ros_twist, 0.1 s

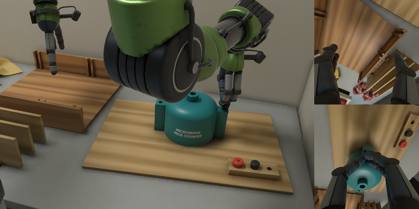R 451 -471 930, -5 0 -100, -100 -7 5, 1, tips 0 -12 146, 12 3 143, -12 10 146. L 600 -11 987, 8 -2 -100, -99 -11 -7, 126, tips 0 75 145, 12 -74 147, -12 -74 147. Base. Camera -244 -228 1340, 85 -8 -52, -7 -100 3

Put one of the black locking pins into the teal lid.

right_twist: {linear: {x: -0.004, y: -0.004, z: -0.018}, angular: {x: 0.00, y: 0.00, z: 0.00}}
right_gripper: {position: 0.005}
right_thumb: {thumb_x: 0.000, thumb_y: 0.000, thumb_z: 0.000}
right_index: {index_x: 0.000, index_y: 0.010, index_z: 0.012}
right_middle: {middle_x: 0.000, middle_y: 0.000, middle_z: 0.000}
left_twist: {linear: {x: 0.000, y: 0.000, z: 0.000}, angular: {x: 0.00, y: 0.00, z: 0.00}}
left_gripper: {position: 0.126}
left_thumb: {thumb_x: 0.000, thumb_y: 0.000, thumb_z: 0.000}
left_index: {index_x: 0.000, index_y: 0.000, index_z: 0.000}
left_middle: {middle_x: 0.000, middle_y: 0.000, middle_z: 0.000}
cmd_vel: {linear: {x: 0.000, y: 0.000}, angular: {z: 0.00}}
